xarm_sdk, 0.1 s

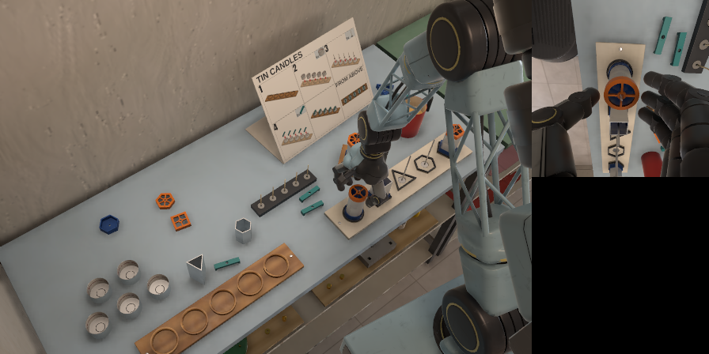R 542 -76 136, 3 0 -100, 99 16 3, 61, tips 0 -42 176, 30 41 178, 0 41 178, -30 41 178. Base. Camera -69 531 1349, 52 -27 -81, -46 -89 0
arm.set_servo_cartesian([541.8, -76.0, 136.4, 178.3, 0.3, 99.2])
arm.set_gripper_position(338)
arm.move_thumb(0.0, -42.4, 175.6)
arm.move_index(30.3, 40.8, 178.0)
arm.move_middle(0.0, 41.5, 178.0)
arm.move_ring(-30.3, 40.6, 178.0)
base.move(0.0, 0.0, 0.0)

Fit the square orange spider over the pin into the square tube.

arm.set_servo_cartesian([546.0, -68.0, 152.3, 178.3, 0.3, 99.2])
arm.set_gripper_position(343)
arm.move_thumb(0.0, -42.9, 175.6)
arm.move_index(30.3, 40.8, 178.1)
arm.move_middle(0.0, 41.6, 177.9)
arm.move_ring(-30.3, 41.0, 178.1)
